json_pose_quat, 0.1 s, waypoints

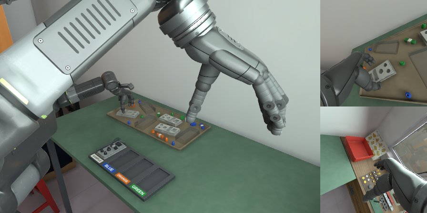R 579 -179 473, 0 0 -100, 100 0 0, 96, tips 15 -12 123, 21 106 124, 4 106 125, -13 107 122, -28 104 102. L 158 658 49, 1 2 -100, -23 -97 -2, 65, tips 15 -7 124, 23 -86 125, 6 -86 125, -10 -40 66, -21 -39 59. Base. Camera 529 -522 661, -14 88 -45, 99 14 -3
{"right": {"position": [0.579, -0.179, 0.473], "rotation": [0.001, 0.706, 0.708, -0.002], "gripper": 0.096, "thumb": [0.015, -0.012, 0.123], "index": [0.021, 0.106, 0.124], "middle": [0.004, 0.106, 0.125], "ring": [-0.013, 0.107, 0.122], "little": [-0.028, 0.104, 0.102]}, "left": {"position": [0.158, 0.658, 0.049], "rotation": [0.009, -0.993, 0.116, -0.003], "gripper": 0.065, "thumb": [0.015, -0.007, 0.124], "index": [0.023, -0.086, 0.125], "middle": [0.006, -0.086, 0.125], "ring": [-0.010, -0.040, 0.066], "little": [-0.021, -0.039, 0.059]}, "base": [0.000, 0.000, 0.000]}

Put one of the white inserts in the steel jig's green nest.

{"right": {"rotation": [-0.001, 0.707, 0.707, -0.001]}, "left": {"position": [0.159, 0.661, 0.033], "ring": [-0.010, -0.040, 0.065]}, "base": [0.001, 0.000, -0.001]}
